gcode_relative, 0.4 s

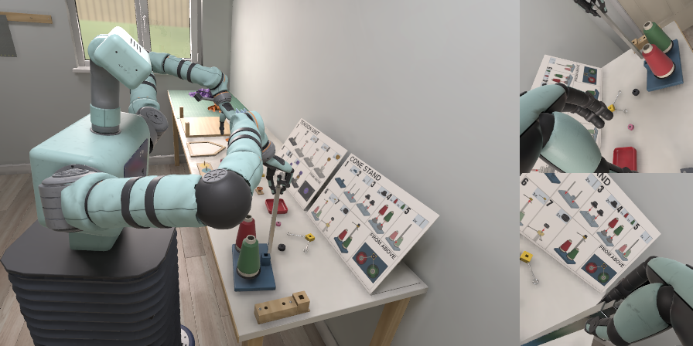R 483 -19 290, 0 -1 -100, 100 10 0, 1, tips 13 29 105, 13 48 106, 5 37 54. L 330 326 312, 0 0 -100, -70 72 0, 58, tips 13 -4 105, 20 -74 106, 5 -75 106. Base. Camera 377 -724 701, 7 89 -46, 100 -3 8

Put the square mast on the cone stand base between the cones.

T1 G91 G1 X-7.7 Y12.6 Z-9.6 A0.2 B-0.2 C-1.4 S0.0
T2 G91 G1 X0.1 Y-0.4 Z0.2 A0.0 B0.0 C0.0 S58.0
